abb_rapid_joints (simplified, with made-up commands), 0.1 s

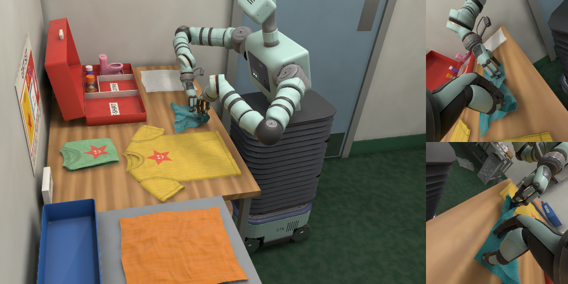R joints 82 63 -68 125 99 -58 11, 433 -57 793, 0 0 -100, 12 99 0, 44, tips 13 11 105, 18 67 106, 3 67 106. L joints 68 62 -43 130 104 -79 25, 429 85 837, 0 0 -100, -25 97 0, 0, tips 13 -35 103, 18 -48 105, 4 -47 105. Torso joints 120. Base. Camera 985 1469 1671, -34 -77 -55, -93 36 7
T_ROB_R: MoveAbsJ [82.2,63.1,-68.2,125.0,98.9,-57.6,11.2], v10, fine, tool0;
T_ROB_R: g_MoveTo 43.6;
T_ROB_R: Set_thumb [12.6,11.1,104.7];
T_ROB_R: Set_index [18.0,67.2,105.8];
T_ROB_R: Set_middle [3.4,67.3,105.6];
T_ROB_L: MoveAbsJ [67.6,62.4,-42.6,130.3,103.9,-78.5,24.6], v10, fine, tool0;
T_ROB_L: g_MoveTo 0.0;
T_ROB_L: Set_thumb [13.3,-35.4,102.8];
T_ROB_L: Set_index [17.7,-47.8,104.8];
T_ROB_L: Set_middle [4.1,-47.3,104.7];
Set_torso [119.9];
Set_base [0.0,0.0,0.0];

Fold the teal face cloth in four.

T_ROB_R: MoveAbsJ [81.8,63.1,-68.3,124.8,98.6,-57.4,10.9], v20, fine, tool0;
T_ROB_R: g_MoveTo 40.0;
T_ROB_R: Set_thumb [12.6,15.1,103.7];
T_ROB_R: Set_index [18.0,65.1,104.8];
T_ROB_R: Set_middle [3.4,65.3,104.6];
T_ROB_L: MoveAbsJ [67.6,62.4,-42.6,130.2,103.9,-78.6,24.6], v10, fine, tool0;
T_ROB_L: g_MoveTo 0.5;
T_ROB_L: Set_thumb [14.5,-43.6,99.7];
T_ROB_L: Set_index [16.7,-41.0,102.4];
T_ROB_L: Set_middle [3.6,-45.0,103.3];
